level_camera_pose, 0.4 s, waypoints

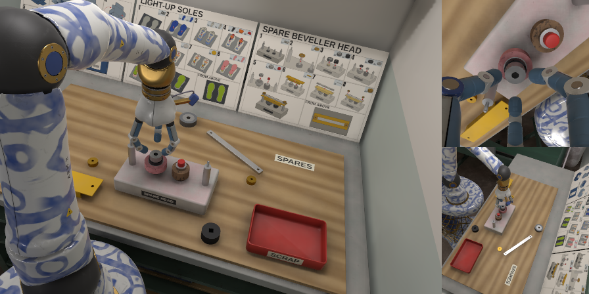R -84 577 613, -1 100 0, -2 0 -100, 38, tips 0 -27 146, 24 13 146, -23 13 146. Base. Camera 721, 9 67 73, 99 -13 0
R479644403499600500498500400038t500500500i500500500m500500500 B500500500

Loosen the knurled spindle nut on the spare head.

R479652403499600500498500400037i500501500m500501500
